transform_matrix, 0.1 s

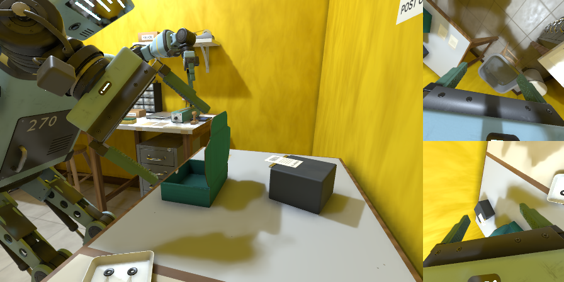R 643 -317 944, 73 25 -64, -50 -44 -75, 110. L 426 449 1006, 19 -26 -95, -36 88 -31, 110. Base. Camera 763 -614 1028, -22 94 -26, 97 22 0
right matrix: 0.465 -0.503 0.729 0.643 -0.864 -0.436 0.250 -0.317 0.192 -0.746 -0.637 0.944; gripper: 0.110
left matrix: -0.914 -0.359 0.187 0.426 -0.399 0.880 -0.260 0.449 -0.071 -0.312 -0.947 1.006; gripper: 0.110
base: 0.000 0.000 0.000

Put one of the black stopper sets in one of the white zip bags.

right matrix: 0.464 -0.503 0.729 0.643 -0.864 -0.436 0.249 -0.317 0.193 -0.746 -0.638 0.944
left matrix: -0.903 -0.377 0.207 0.421 -0.428 0.839 -0.337 0.448 -0.047 -0.393 -0.918 1.000
